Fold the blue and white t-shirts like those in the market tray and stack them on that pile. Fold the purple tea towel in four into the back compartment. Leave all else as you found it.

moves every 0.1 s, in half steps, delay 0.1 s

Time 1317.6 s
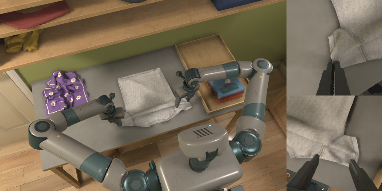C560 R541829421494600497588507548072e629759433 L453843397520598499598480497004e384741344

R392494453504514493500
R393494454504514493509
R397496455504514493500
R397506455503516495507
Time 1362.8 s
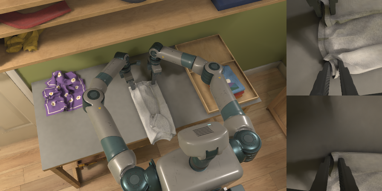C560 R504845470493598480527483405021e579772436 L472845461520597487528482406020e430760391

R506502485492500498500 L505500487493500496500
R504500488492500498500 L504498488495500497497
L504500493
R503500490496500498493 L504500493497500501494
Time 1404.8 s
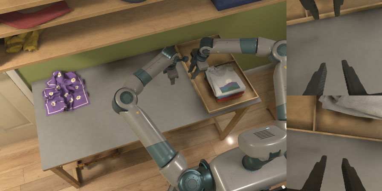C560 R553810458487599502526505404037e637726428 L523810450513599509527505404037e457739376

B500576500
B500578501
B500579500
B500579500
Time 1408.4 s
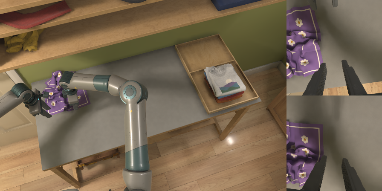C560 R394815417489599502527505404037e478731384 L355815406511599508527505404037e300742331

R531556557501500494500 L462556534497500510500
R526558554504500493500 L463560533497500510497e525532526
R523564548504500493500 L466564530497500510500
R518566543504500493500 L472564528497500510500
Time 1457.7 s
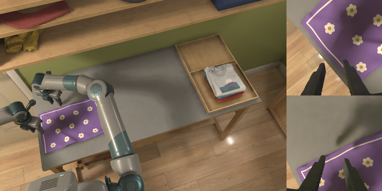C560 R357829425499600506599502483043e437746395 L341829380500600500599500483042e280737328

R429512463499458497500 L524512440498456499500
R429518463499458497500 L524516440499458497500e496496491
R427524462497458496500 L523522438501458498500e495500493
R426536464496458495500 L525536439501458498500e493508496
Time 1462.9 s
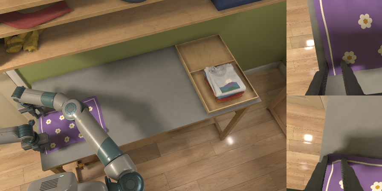C560 R333846415503600501595497531026e409764382 L350846362503600501595497530026e278744328

R512506502499500497494 L512504502501500498493
R514504503501500498500 L512502502
R514504503501500498493 L512504502501500498493
R514504503 L512502502
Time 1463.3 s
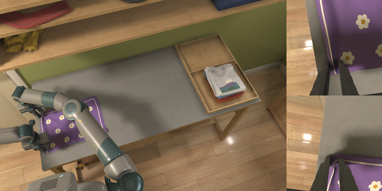C560 R334845415504600501595495531014e410764383 L351846362504600501595496530015e278744329

R512506502 L512504502
hold
R511504501501500498494 L509502500499500497493
R512504502501500498494 L511502501499500497493
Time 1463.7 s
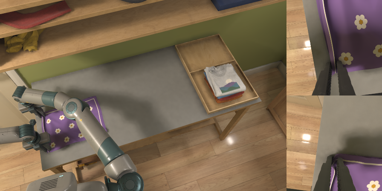C560 R335845415505600501595495531006e410764383 L352846362505600501595495531006e279744329

R511504501
L508504502500500500500
hold
R508504502
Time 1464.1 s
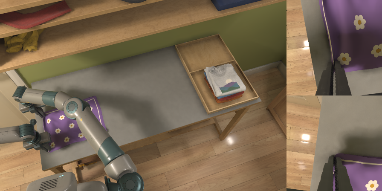C560 R336845415505600502595495531006e411764384 L353846363505600501595495531006e279744330

L505502498
hold
hold
R508494502500500500500 L505494498
R510484503499500502500 L507484499
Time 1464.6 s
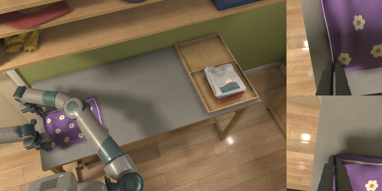C560 R336845415505600501595495531005e411764384 L353845363505600501595495531006e279744330

R513468505 L512466502499502502500
R515452506500502504495 L516452504
R520442506500502504500 L520444506500502504500
R523440508499500506500 L524442506500500504495
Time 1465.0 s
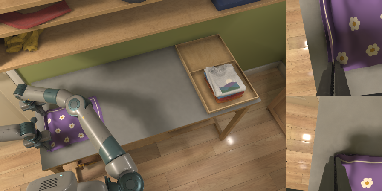C560 R338840417504600501595496530003e415759386 L355839364504600501595496530004e281740330

R527440509497500505500 L526442507497500505500
R533442510497500505500 L531442509497500505500
R535444511497500505500 L535444511496500507500e542456524
R539446511497500505500 L537448510
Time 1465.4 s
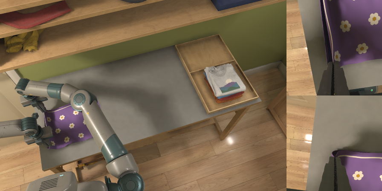C560 R342830418501600500595499530003e422753390 L359830365501600500595499530003e286734333

R541450512497500505500 L541450512499500506500
R543452513499500506500 L542454510497500505500
R543458513499500506500 L543458513499500506500
R545462514498500508500 L545462514496500507500
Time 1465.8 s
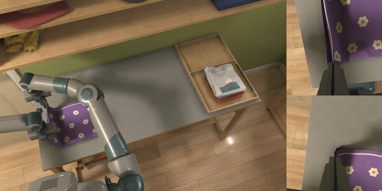C560 R349823421497600499595503531003e431748393 L365823367498600499595502530003e293727337

R547464513496500507500 L547466513498500508500
R551466515496500507500 L549468514498500508500
R553470516496500507500 L553470514498500508500
R554472517 L554472517
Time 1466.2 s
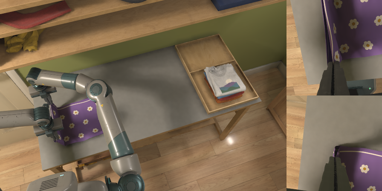C560 R355818423494600498595507531003e439746396 L372818369494600498595506530003e300724341

R556474518498500508500 L557474516497500505500e567480532
R556476518 L556478518497500505500
R549482514499500506500 L549482514499500506500
R539488511498500504500e537498508 L539488511
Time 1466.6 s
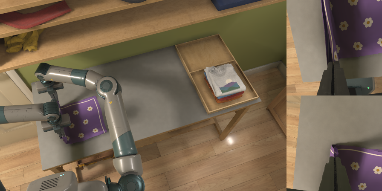C560 R364814426490599497595510530003e450744398 L381814372490599496595510530003e311720345

R524494506e521498504 L524492506
R511496501499500502500 L512496502499500502500
hold
R501498498
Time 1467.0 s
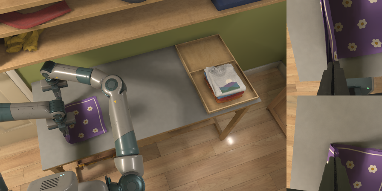C560 R368813427488599496594512530003e455743399 L385813374489599496595512530003e317719348

hold
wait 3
R498498499
hold
hold
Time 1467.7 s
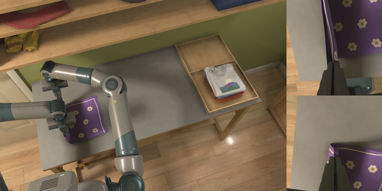C560 R368813427488599496595512530003e455743399 L385813374488599496595512530003e317719348

hold
hold
R508498502 L509498500
R518498505499500502500 L518498505499500502500
R534500509500500504500 L533500510498500504500
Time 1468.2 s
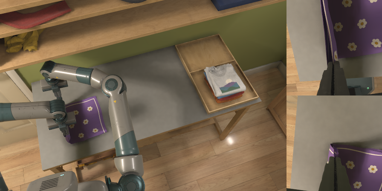C560 R368813427488599496595512530003e455743399 L385813374489599496595512530003e317719348

R547500513498500508500 L545500514498500508500
R555502515498500508500 L553502519498500508500
R555502515497500510500 L555502520498500508500
R553502514498500508500 L553504519498500508500
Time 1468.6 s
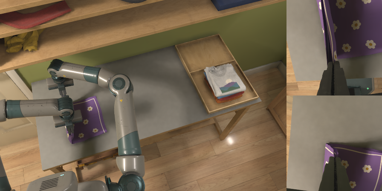C560 R376814430484599495594517530003e466744401 L393814377484599494594517530003e328720353

R551502515498500508500 L550504517498500508500
R547504513496500507500 L548508516498498508500
R547510513496500507500 L546510515498498508500
R544518511496500507500 L545518514499500506500
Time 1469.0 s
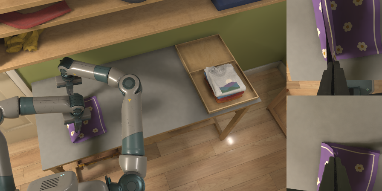C560 R384815432480598494593521530003e476747402 L401815380480598493593521530003e339721357

R543526513498500508500 L545526514499500506500
R543532513498500508500e544526502 L542532515501500507500e566526521
R540536514498500508500 L540538514500500509500e567528519
R538540513496500507500 L538540513498500508500e564532520
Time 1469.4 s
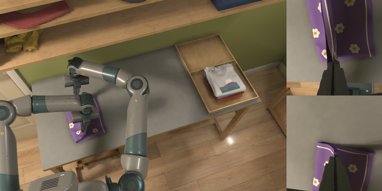C560 R391820435476597492592526530003e484750402 L408820383476597492592526530003e350725360

R536542512496500507500 L536542512499502506500
R535544511499500506500 L535544511499500506500
R533544510499500506500 L533544510499500506500
R531544509499500506500 L533544510
